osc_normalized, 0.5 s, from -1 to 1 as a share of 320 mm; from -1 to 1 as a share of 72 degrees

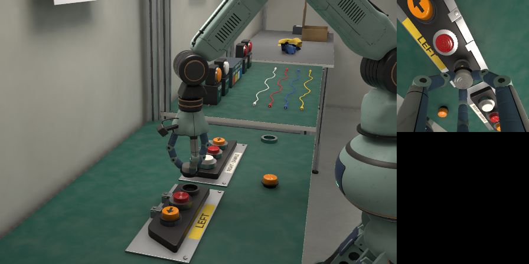R 451 236 903, 0 -1 -100, 48 -88 0, 34, tips 0 -25 146, 23 13 146, -20 12 145. Base. Camera 160 1222 1368, 25 -91 -34, -96 -27 1

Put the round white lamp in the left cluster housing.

[-0.007, 0.002, -0.089, 0.019, -0.007, 0.000, 0.74, 0.000, 0.000, 0.000, 0.000, 0.000, 0.000, 0.000, 0.000, 0.000, 0.000, 0.000, 0.000]
